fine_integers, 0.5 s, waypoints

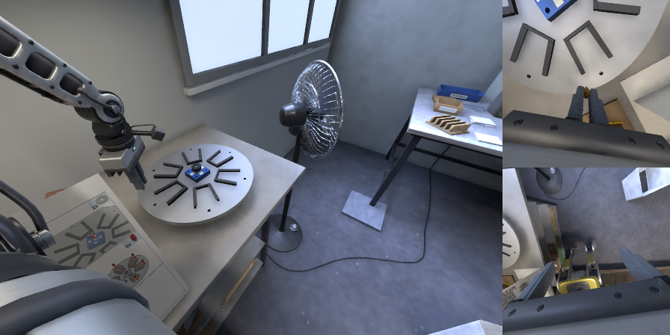R 375 -149 1286, 0 0 -100, 0 -100 0, 110. L 286 468 997, -1 0 -100, -81 -58 1, 10. Base. Head 28 41. Camera 115 40 1352, 67 36 -65, 47 -88 0
37517,-14896,128599,-31414,-2,-23,11000,28579,46792,99749,27869,-14375,-127,1037,0,0,0,4905,7081

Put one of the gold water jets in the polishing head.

37532,-14899,128569,-31411,3,-5,11000,40699,43326,99172,27901,-14377,50,0,-5,-3,3,4887,7073
